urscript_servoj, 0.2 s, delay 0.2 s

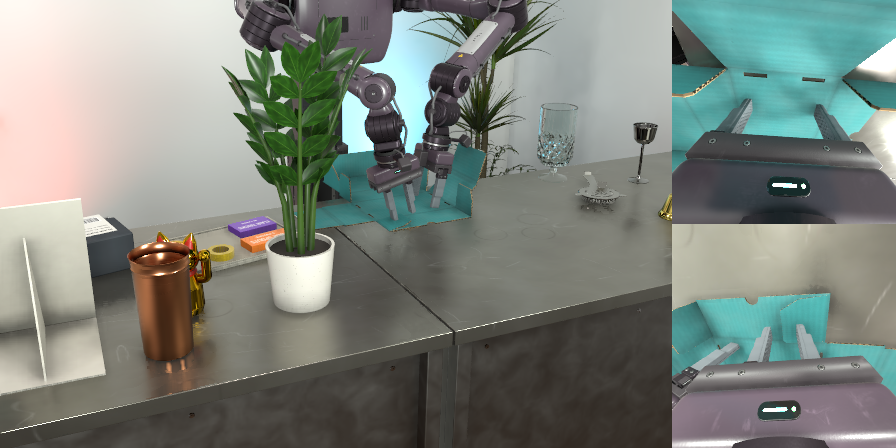R joints 83 17 -115 68 -52 12 -35, 548 -45 25, 0 24 -97, 0 -97 -24, 35. L joints 84 26 -116 91 -51 -2 64, 457 62 16, 0 -19 -98, 100 0 0, 90. Torso joints 871. Base. Camera 1971 -788 603, -87 35 -36, 38 92 -1
servoj([1.4570, 0.2925, -1.9991, 1.1922, -0.9002, 0.2055, -0.6104]) # right
rq_move(174) # right
servoj([1.4640, 0.4579, -2.0230, 1.5957, -0.8963, -0.0280, 1.1241]) # left
rq_move(46) # left
set_torso([0.871])
set_base([0.000, 0.000, 0.0000])

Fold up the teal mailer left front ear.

servoj([1.4675, 0.2955, -1.9951, 1.1984, -0.9104, 0.2080, -0.6080]) # right
rq_move(139) # right
servoj([1.4502, 0.4538, -2.0297, 1.5813, -0.8825, -0.0341, 1.1190]) # left
